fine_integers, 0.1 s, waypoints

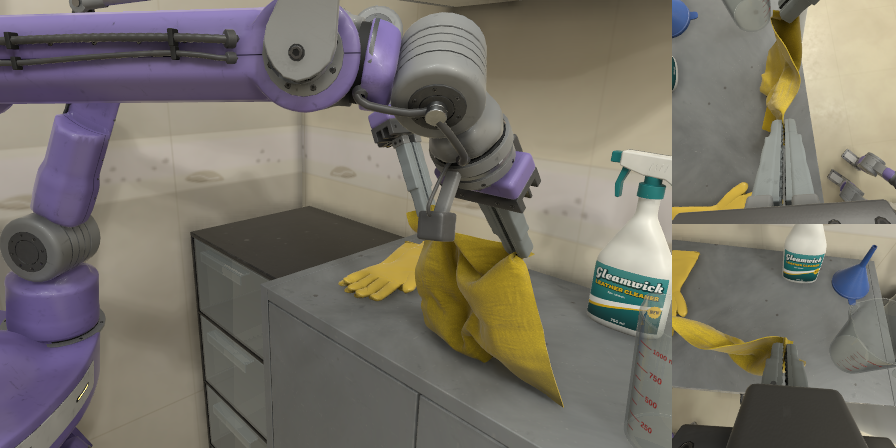R 652 -83 1099, 47 49 -73, 72 -70 -1, 3. L 567 41 1104, 29 -35 -89, -74 -67 2, 2. Camera 485 -587 1278, -6 95 -30, 100 6 1
65152,-8277,109895,-24694,-10375,-9694,280,56670,4087,110403,26214,-11572,6205,186

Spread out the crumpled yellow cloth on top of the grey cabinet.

63987,-9491,111406,-24525,-10261,-9980,559,54766,2909,111897,26742,-11609,5304,0
